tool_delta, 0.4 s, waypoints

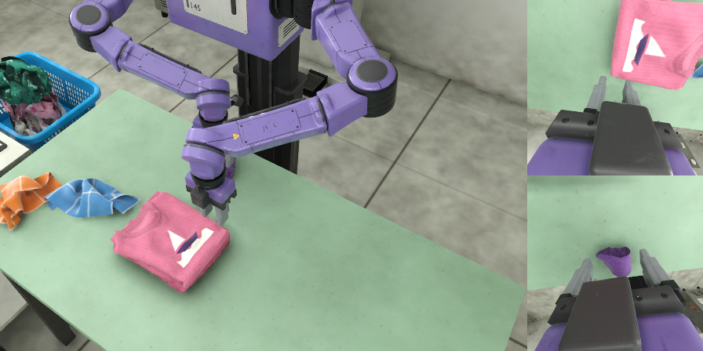R -135 940 878, -7 100 5, -88 -9 47, 85. L -111 867 630, 0 100 1, -84 0 55, 32. Base. Camera 1835, 0 76 65, 100 0 0

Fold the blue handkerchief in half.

R493500498500501500500 L492500496500501500500 B499500500
